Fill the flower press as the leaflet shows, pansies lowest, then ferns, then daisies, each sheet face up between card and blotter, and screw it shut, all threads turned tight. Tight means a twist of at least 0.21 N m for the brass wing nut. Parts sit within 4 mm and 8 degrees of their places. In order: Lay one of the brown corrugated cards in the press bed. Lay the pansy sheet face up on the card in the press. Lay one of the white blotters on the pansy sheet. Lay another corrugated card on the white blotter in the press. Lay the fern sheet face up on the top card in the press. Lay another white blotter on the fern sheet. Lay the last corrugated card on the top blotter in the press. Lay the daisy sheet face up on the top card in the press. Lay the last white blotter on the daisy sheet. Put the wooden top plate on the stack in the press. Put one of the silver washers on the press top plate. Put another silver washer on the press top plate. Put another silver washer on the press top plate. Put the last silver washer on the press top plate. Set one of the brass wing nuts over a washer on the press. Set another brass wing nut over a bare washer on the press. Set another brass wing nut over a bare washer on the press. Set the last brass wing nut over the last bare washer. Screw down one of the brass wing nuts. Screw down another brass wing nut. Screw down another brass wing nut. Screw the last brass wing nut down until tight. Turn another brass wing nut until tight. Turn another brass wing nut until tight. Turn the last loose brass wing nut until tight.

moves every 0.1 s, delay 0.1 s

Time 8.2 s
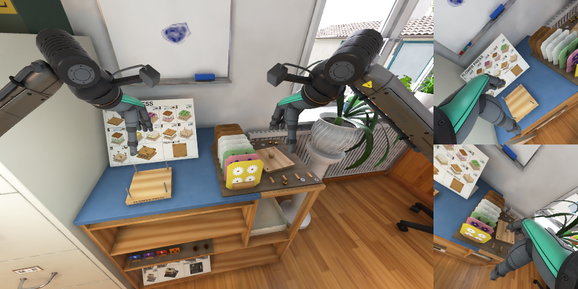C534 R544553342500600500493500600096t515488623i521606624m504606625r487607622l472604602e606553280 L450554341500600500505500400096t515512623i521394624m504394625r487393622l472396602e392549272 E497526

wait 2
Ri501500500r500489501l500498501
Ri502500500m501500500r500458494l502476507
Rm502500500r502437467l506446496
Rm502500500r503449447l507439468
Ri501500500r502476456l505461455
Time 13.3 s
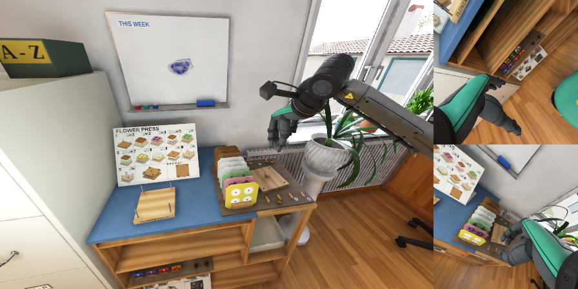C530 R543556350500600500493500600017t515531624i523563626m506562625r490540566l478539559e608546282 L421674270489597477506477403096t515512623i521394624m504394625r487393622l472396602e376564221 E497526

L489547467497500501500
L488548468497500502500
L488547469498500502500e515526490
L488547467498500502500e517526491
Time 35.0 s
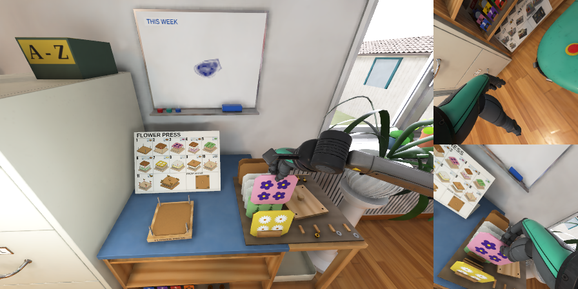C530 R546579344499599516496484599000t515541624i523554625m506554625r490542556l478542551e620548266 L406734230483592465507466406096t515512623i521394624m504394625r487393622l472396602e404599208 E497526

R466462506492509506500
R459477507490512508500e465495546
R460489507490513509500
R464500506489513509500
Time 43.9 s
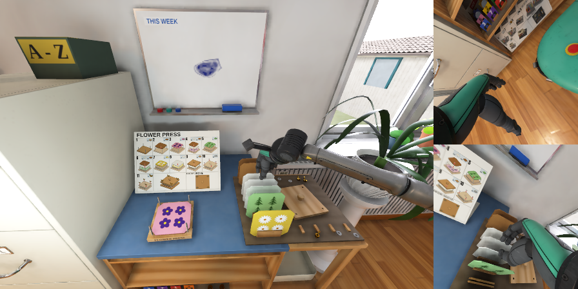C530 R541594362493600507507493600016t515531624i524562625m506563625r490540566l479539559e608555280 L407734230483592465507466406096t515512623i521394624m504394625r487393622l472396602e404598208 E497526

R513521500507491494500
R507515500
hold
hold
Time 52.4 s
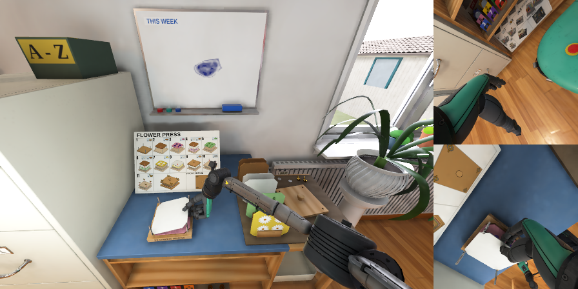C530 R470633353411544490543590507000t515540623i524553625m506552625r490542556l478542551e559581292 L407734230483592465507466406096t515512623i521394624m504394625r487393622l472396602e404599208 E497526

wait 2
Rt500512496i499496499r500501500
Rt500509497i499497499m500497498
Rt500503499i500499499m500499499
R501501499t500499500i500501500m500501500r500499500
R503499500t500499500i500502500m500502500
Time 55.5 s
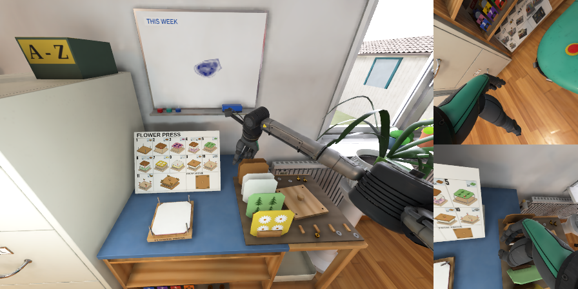C530 R520592382463591484541532585017t515531624i524563626m506563625r490540566l479539560e579553300 L407734230483592465507466406096t515512623i521394624m504394625r487393622l472396602e404599208 E497526

R521492516512486491500
R520497516511486490500
R521501516511487490500
R521506516512487490500
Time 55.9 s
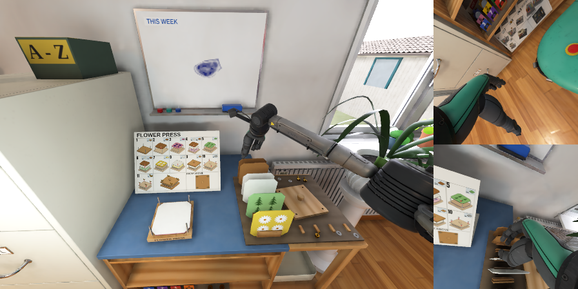C530 R529589389478597493527513596017t515531624i524563626m506563625r490540566l479539560e582551299 L406734230483592465507466406096t515512623i521394624m504394625r487393622l472396602e404599208 E497526

R521512515512486491500
R521516515511486491500
R521519515511487491500
R517521512510489492500
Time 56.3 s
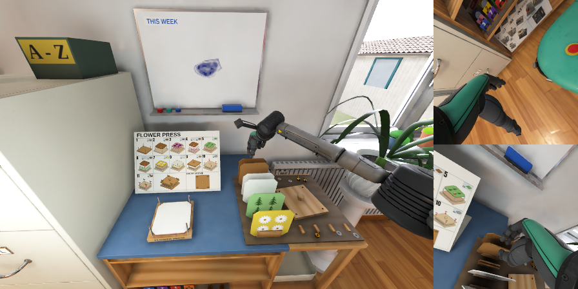C530 R538593396492599506508495600017t515531624i524563626m506563625r490540566l479539560e587553297 L407734230483592465507466406096t515512623i521394624m504394625r487393622l472396602e404599208 E497526

R513521509507492494500
R507514505504496497500
hold
hold
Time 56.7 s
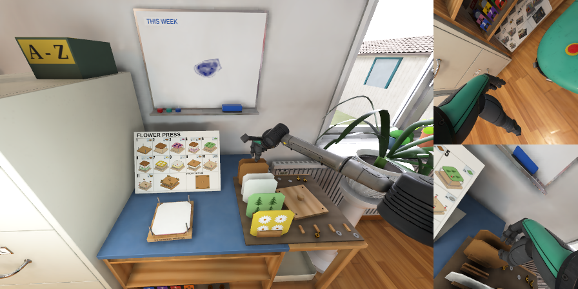C530 R544601401499599515495485599017t515531624i524563626m506563625r490540566l479539560e589556295 L406734230483592465507466406096t515512623i521394624m504394625r487393622l472396602e404599208 E497526

hold
hold
R501507501
R501514503
R501519502
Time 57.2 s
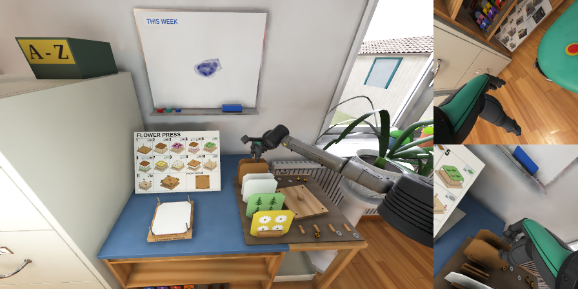C530 R544602401499599516495484599017t515531624i524563626m506563625r490540566l479539560e589556295 L407734230483592465507466406096t515512623i521394624m504394625r487393622l472396602e404599208 E497526

R500519501
R501519500
R500515500
R500508500
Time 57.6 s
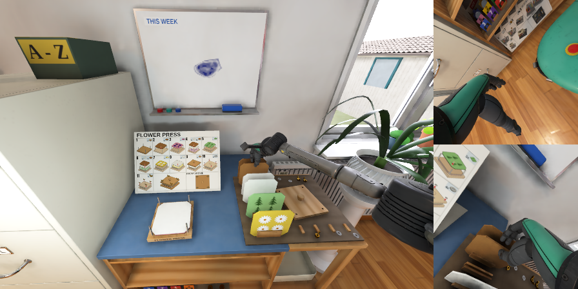C530 R544610402499599516495484599017t515531624i524563626m506563625r490540566l479539560e587559295 L407734230483592465507466406096t515512623i521394624m504394625r487393622l472396602e404599208 E497526

Rm500500501
R500501500500500499500
hold
Rm501501501
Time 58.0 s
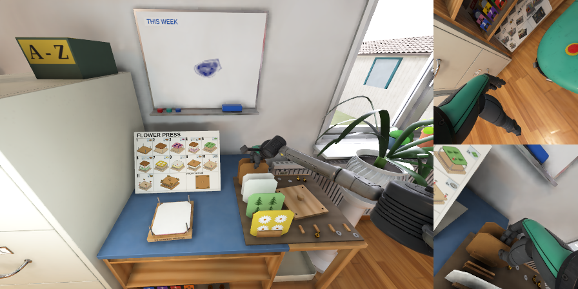C530 R544612402499599516495484599017t515531624i524563626m506562625r490540566l479539560e587560295 L407734230483592465507466406096t515512623i521394624m504394625r487393622l472396602e404599208 E497526

Rt500502500i500496500m500498500
Rt500504500i500494500m500495500
Ri500494500m500494500
Rt500504501i500494500m500495500
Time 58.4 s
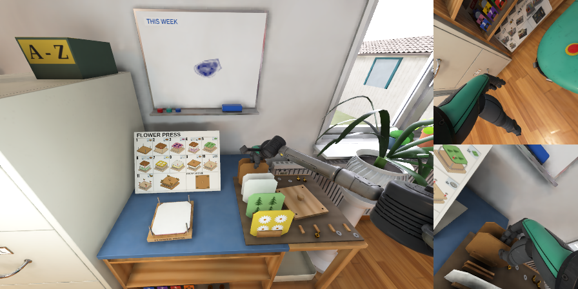C530 R544612402500599516495484599013t515533624i524560626m506560626r490540566l479539560e587560295 L407734230483592465507466406096t515512623i521394624m504394625r487393622l472396602e404599208 E497526

Rt500504501i500494500m500494500
Rt500504500i500494500m500494500
Rt500506499
Ri499497498m500498498
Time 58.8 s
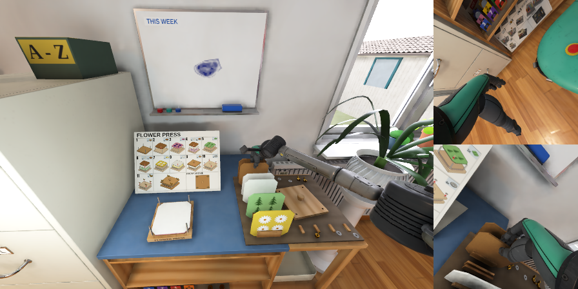C530 R544612402500599516495484599002t515536625i524553626m506553626r490540566l479539560e587560295 L407734230483592465507466406096t515512623i521394624m504394625r487393622l472396602e404599208 E497526

Rt501511496i498495497m499497497r500500498l500500498
Rt502516494i498493497m499494496r500500497l501500497
R500498500t502516494
R500488500i498492497r500500497l501501497
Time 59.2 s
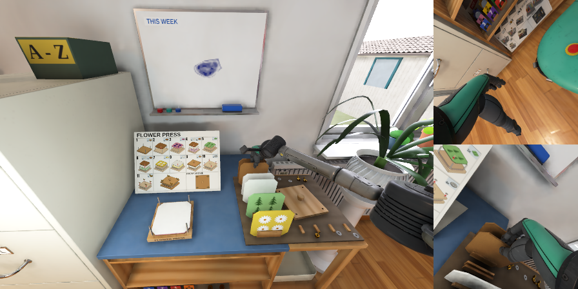C530 R544612402500599516495484599000t515538624i524553626m506553625r490540564l479539558e587560295 L407734230483592465507466406096t515512623i521394624m504394625r487393622l472396602e404599208 E497526

R500475500r500500497
R500464500l500500498
R500457500r500500497l500500498
R500450500
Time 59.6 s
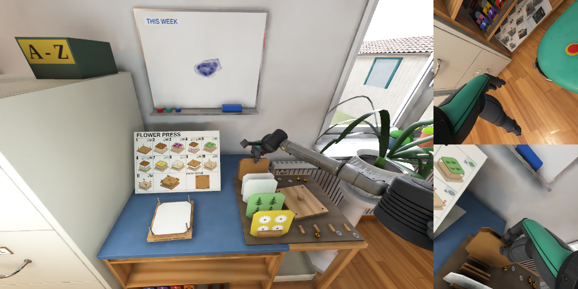C530 R544603402500599516495484599000t515538624i523553626m506553625r490540561l479540555e588557295 L407734230483592465507466406096t515512623i521394624m504394625r487393622l472396602e404599208 E497526

R499445500r500501497l500501498e500482504
R499443500499501501500
R496445498498502502500
R489454493495506505500r499501498l500501498
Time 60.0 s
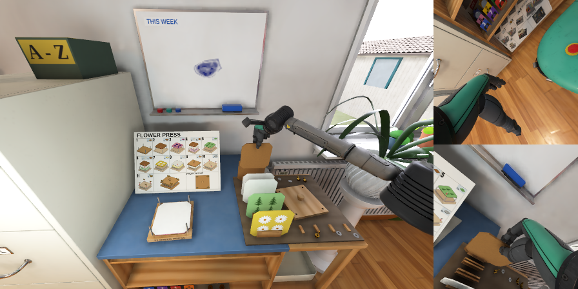C530 R544582402499599516496484599000t515538624i523552626m506553625r490541558l479540553e589549296 L407734230483592465507466406096t515512623i521394624m504394625r487393622l472396602e404599208 E497526

R480466488491510507500
R476479485489513509500
R475488485489513509500m500493496r500502499
R475496484489513509500
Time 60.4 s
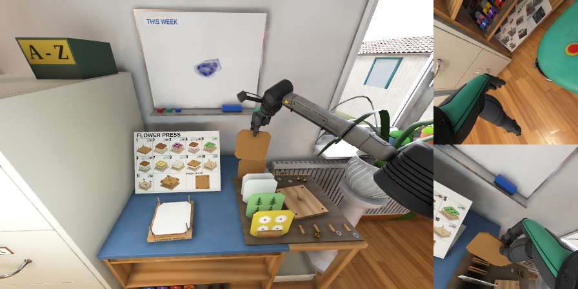C530 R537567397492599506509494599000t515538624i523552626m506553625r490542556l478541551e584542299 L407734230483592465507466406096t515512623i521394624m504394625r487393622l472396602e404599208 E497526

R476498484489513509500
R476501484489514510500
R475504484489514510500
R475507483489513509500
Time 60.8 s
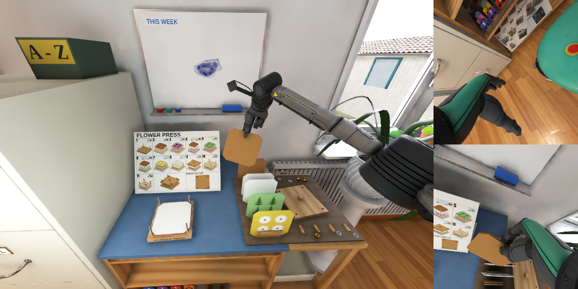C530 R527566390479597494527512596000t515538624i523552626m507553625r490543556l478541551e578541301 L407734230483592465507466406096t515512623i521394624m504394625r487393622l472396602e404599208 E497526

R476510483489513509500
R476513484489513510500
R476515484488513510500
R476517483488513510500
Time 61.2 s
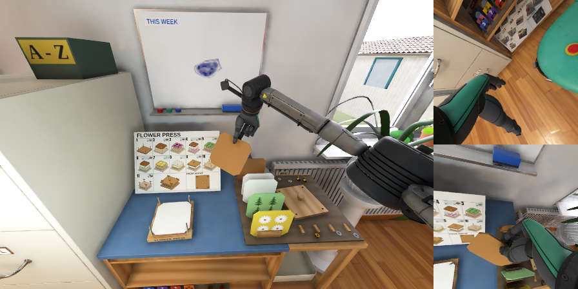C530 R517570383464592485542530586000t515538624i523552626m507553625r490543556l478541551e574543303 L407734230483592465507466406096t515512623i521394624m504394625r487393622l472396602e405599208 E497526

R476519483489514509500
R476521483489514509500
R476523482489513509500
R476525482489513510500
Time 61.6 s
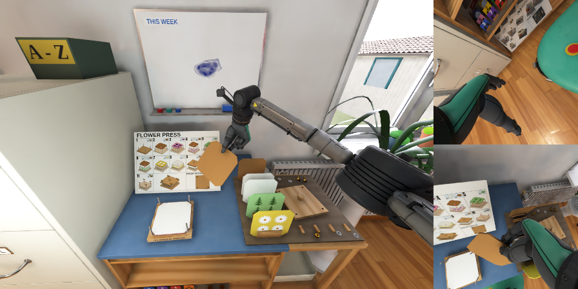C530 R506578376448583480552549570000t515538624i523552626m507553625r490543556l478541551e571547303 L407734230483592465507466406096t515512623i521394624m504394625r487393622l472396602e404599208 E497526

R476526483489513510500
R476526483489513510500
R476527482489513509500e494524496
R476527482489514509500
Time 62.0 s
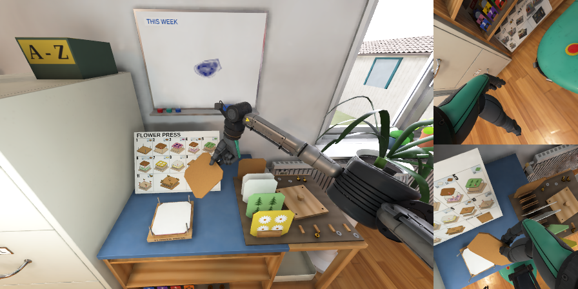C530 R495588369434572479555566551000t515538624i523552626m507553625r490543556l478541551e569555302 L406734230483592465507466406096t515512623i521394624m504394625r487393622l472396602e404599208 E497526

R475527482489514510500
R475526482489513510500
R476527481489513510500
R476527481489513509500
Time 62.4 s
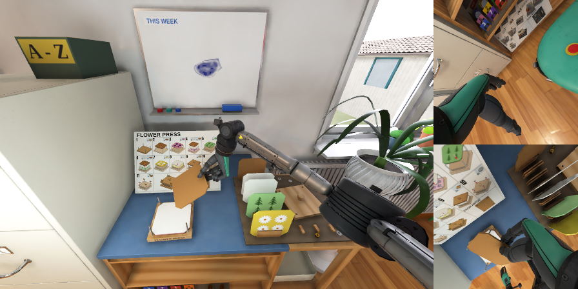C530 R485598361421559482553580529000t515538624i523552626m507553625r490543556l478541551e567565300 L406734229483592465507466406096t515512623i521394624m504394625r487393622l472396602e404598208 E497526

R477528482490513509500
R481528485492510508500
R487527490494507506500
R494518495497504503500
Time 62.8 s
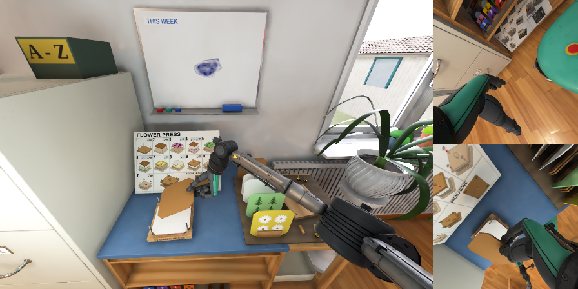C530 R475609354412546489546589509000t515538624i523552626m507553625r490543556l478541551e565574296 L407734230483592465507466406096t515512623i521394624m504394625r487393622l472396602e404598208 E497526

hold
hold
hold
hold
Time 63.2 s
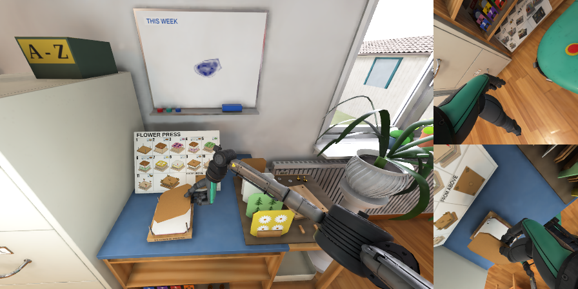C530 R474613353410544491543590505000t515538624i523552626m507553625r490543556l478541551e565576295 L407734230483592465507466406096t515512623i521394624m504394625r487393622l472396602e404598208 E497526

R498510499
R496520499499501500500
R493525498
R491522498
R492521498
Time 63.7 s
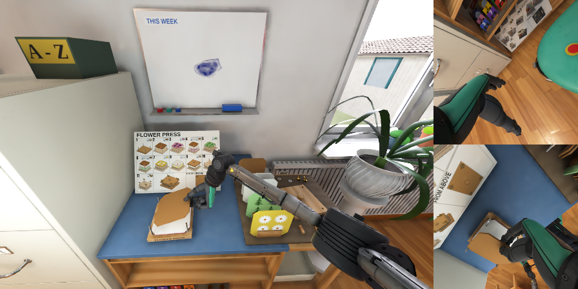C530 R472620353410544492543590503000t515538624i523552626m507553625r490543556l478541551e563578294 L407734230483592465507466406096t515512623i521394624m504394625r487393622l472396602e404598208 E497526

R495520499
R499520500
R503520500
R505518500
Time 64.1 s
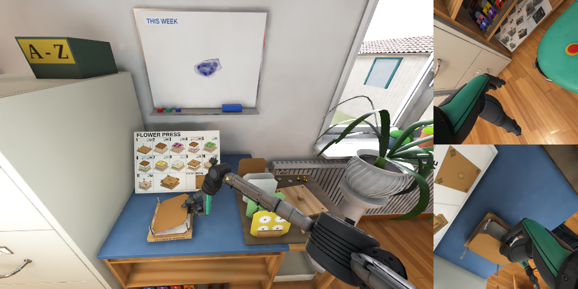C530 R470628353410543492543590503000t515538624i523552626m507553625r490543556l478541551e560580293 L407734230483592465507466406096t515512623i521394624m504394625r487393622l472396602e404598208 E497526

R504514500500500499500
R502508500
hold
R501502500
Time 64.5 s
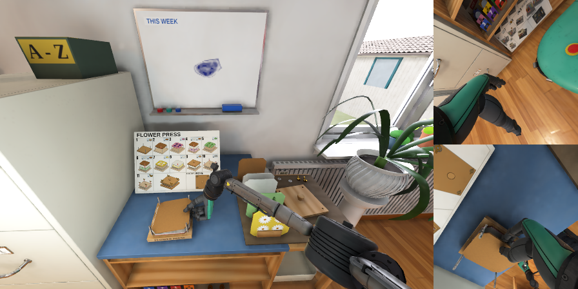C530 R471634353411544491544590504000t515538624i523552626m507553625r490543556l478541551e559582292 L407734230483592465507466406096t515512623i521394624m504394625r487393622l472396602e404598208 E497526

hold
Rt501511497i499494498m499495498
R501500500t500504499i500498499m500498499
R502499500t500499500i500501500m500501500
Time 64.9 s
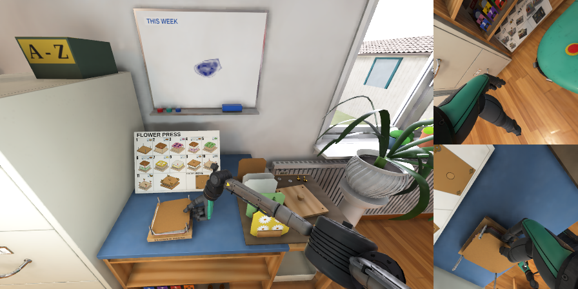C530 R471634353411544492544590504000t515538625i524553626m507553625r490543556l478541551e559582292 L407734230483592465507466406096t515512623i521394624m504394625r487393622l472396602e404598208 E497526

R503497500t500499500m500501500
R506496501t500499500i500502500m500502500
R510495501t500498500i500502500m500502500
R514496502t500495499i499507499m500506499r500499501l500499501
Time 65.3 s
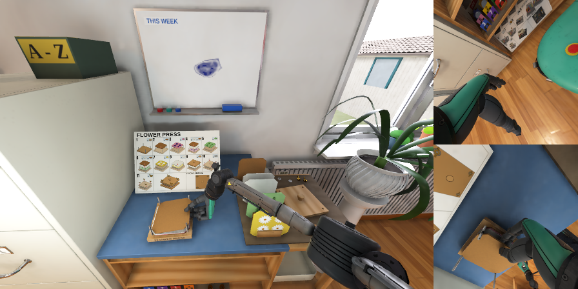C530 R473633353411544492544590503004t515536625i524555626m507555626r490543556l478541551e561582292 L407734229483592465507466406096t515512623i521394624m504394625r487393622l472396602e404598208 E497526

R518495502t500494500i500508500m500507500r500499502l501498503e513502496
R522492502t500496500r500498506l501498505
R528480503501499499500t500499500r500499504
R534467503503497498500i500501500r500497504
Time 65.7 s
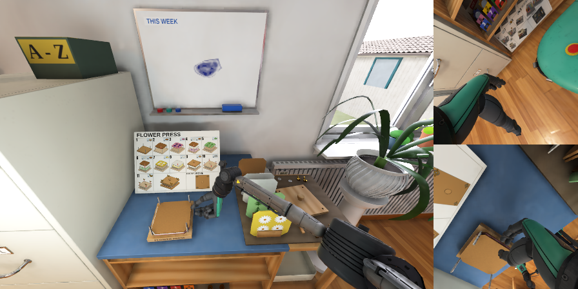C530 R480631354411544492544590503017t515531625i524562626m507562625r490541560l479539555e566582291 L407734229483592465507466406096t515512623i521394624m504394625r487393622l472396602e404598208 E497526

R537459503506493496500m499501500r500499505l500500502
R538458502508489494500
R537460502509487492500l500500502
R536462502510486491500l500500502
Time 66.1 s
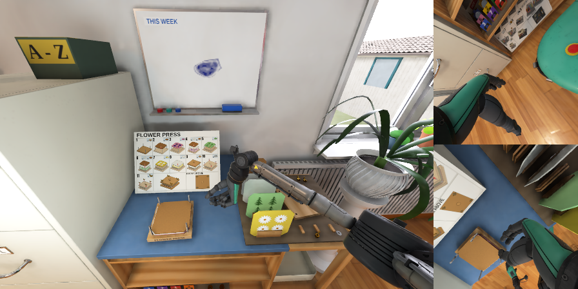C530 R496615355415551487549585516017t515531624i524563626m506563625r490540565l479539557e578576291 L406734230483592465507466406096t515512623i521394624m504394625r487393622l472396602e404599208 E497526

R534465502510486490500r500500501
R532468502511486490500l500500502
R530472501511486490500
R528475501510486491500
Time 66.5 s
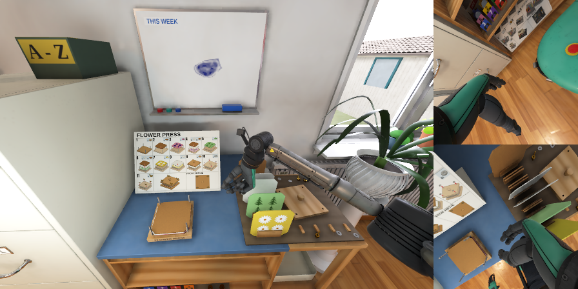C530 R510602355426565481555574539017t515531624i524563626m506563625r490540566l478539559e587568291 L407734230483592465507466406096t515512623i521394624m504394625r487393622l472396602e404599208 E497526

R527478500510486491500
R525480501511486490500
R523484500511486490500
R521486500510486491500
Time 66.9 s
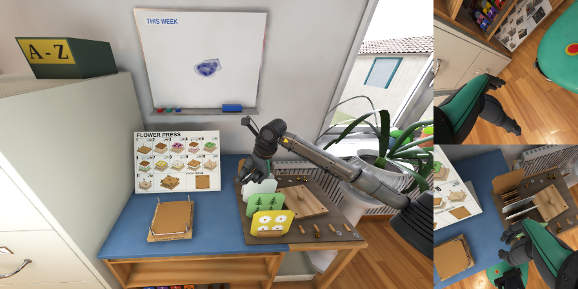C530 R521594355440577479554559560017t515531624i524563626m506563625r490540566l478539560e594562290 L407734230483592465507466406096t515512623i521394624m504394625r487393622l472396602e404599208 E497526

R520489500510487491500
R519491500511487491500
R517495500511486490500
R515498499511486490500
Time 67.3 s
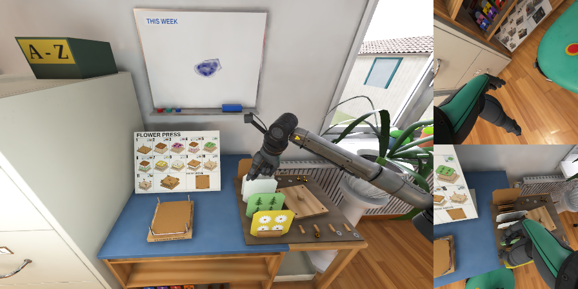C530 R530590355455587481548542577017t515531624i524563626m506563625r490540566l478539560e600558287 L407734230483592465507466406096t515512623i521394624m504394625r487393622l472396602e404599208 E497526

R513501499510487491500
R512503499510487491500
R511505499511486491500
R510506499511486490500
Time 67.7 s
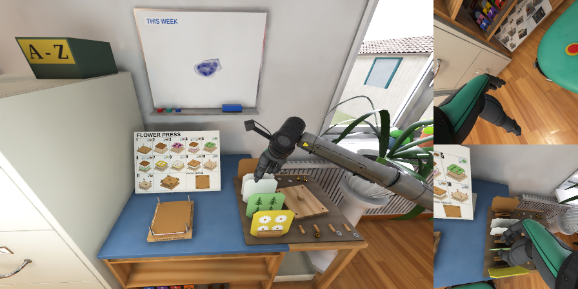C530 R536591355470595487536523590017t515531624i524563626m506563625r490540566l478539560e605557283 L407734230483592465507466406096t515512623i521394624m504394625r487393622l472396602e404599208 E497526

R510507499511487490500
R510507499511487491500
R510507498511486491500
R511507498510486491500
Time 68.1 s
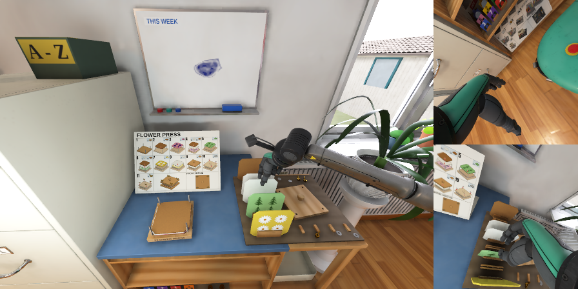C530 R541594355485599498520505598017t515531624i524563626m506563625r490540566l478539560e609556278 L407734230483592465507466406096t515512623i521394624m504394625r487393622l472396602e404598208 E497526

R511507498510487491500
R511508499510487491500
R508512499509489492500
R506515499507492494500
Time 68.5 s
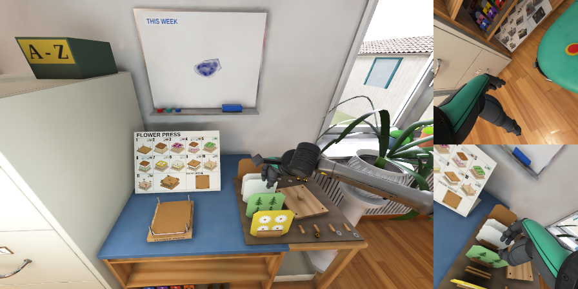C530 R545598355497599511500489599017t515531624i524563626m506563625r490540566l478539560e614556273 L406734230483592465507466406096t515512623i521394624m504394625r487393622l472396602e404599208 E497526

R503511499
hold
hold
R500500500500500500500
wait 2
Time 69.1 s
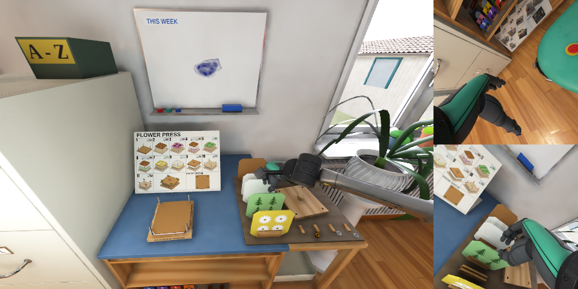C530 R547601355500599515495485599017t515531624i524563626m506563625r490540566l478539560e616556270 L407734230483592465507466406096t515512623i521394624m504394625r487393622l472396602e404599208 E497526

R501506498
R501513497
R501519497
R500520498501500501500
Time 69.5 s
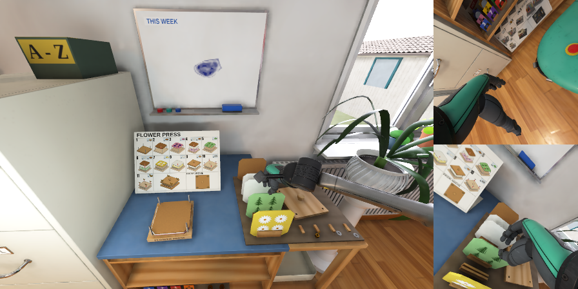C530 R547605354500599515495485599017t515531624i524563626m506563625r490540566l478539560e616557269 L407734230483592465507466406096t515512623i521394624m504394625r487393622l472396602e404599208 E497526

R500518499
R500514500
R500507500
hold
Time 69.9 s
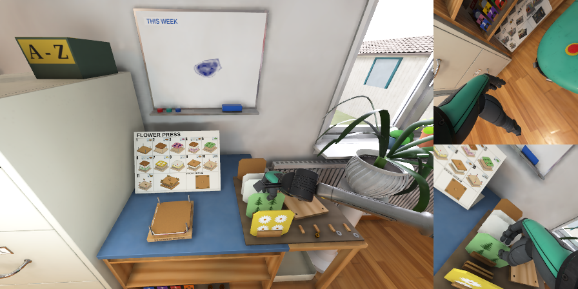C530 R547611354499599516495484599017t515531624i524563626m506563625r490540566l478539560e616559268 L407734230483592465507466406096t515512623i521394624m504394625r487393622l472396602e404599208 E497526

R500500500
hold
Rt500503500i500497500m500497500
Rt500505500i500494500m500495500
Rm500495500
Rt500504500i500494500m500495500
